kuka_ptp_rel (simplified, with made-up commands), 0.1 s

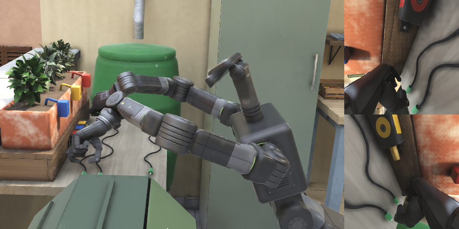R joints 128 38 -89 86 53 -94 26, 693 -296 35, 3 -59 -81, 100 5 -1, 14, tips 17 26 106, 18 67 108, 6 44 75, -10 40 66, -21 39 60. L joints 137 20 -105 81 63 -97 42, 681 191 33, -3 64 -77, -100 -3 0, 13, tips 17 -27 106, 17 -67 108, 6 -43 74, -10 -40 66, -21 -39 59. Torso joints 71. Base. Camera 425 1451 600, -1 -95 -30, -100 0 4

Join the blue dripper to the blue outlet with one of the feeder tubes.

R: GRIP(14.0)
L: PTP_REL {A1 0.01, A2 0.12, A3 0.00, A4 0.08, A5 -0.02, A6 0.02, A7 -0.03}
L: GRIP(13.8)
